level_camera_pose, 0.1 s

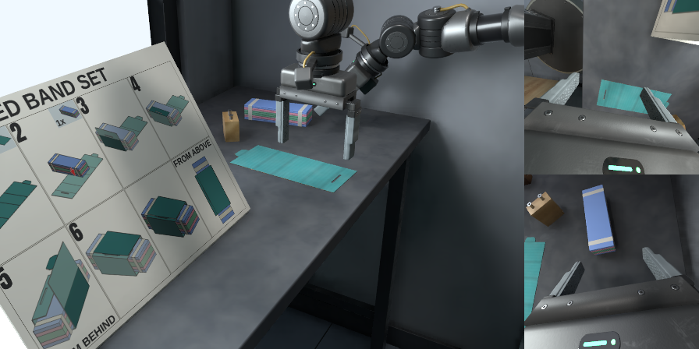R 145 413 1177, -63 74 23, 35 0 94, 105. L 85 360 822, 0 100 0, -84 0 55, 110. Base. Camera 467, 0 45 89, 100 0 0
R536603544437574523535500594105 L521590456500600500416500555110 B500500500

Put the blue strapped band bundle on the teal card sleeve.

R529607545437574523535500594105
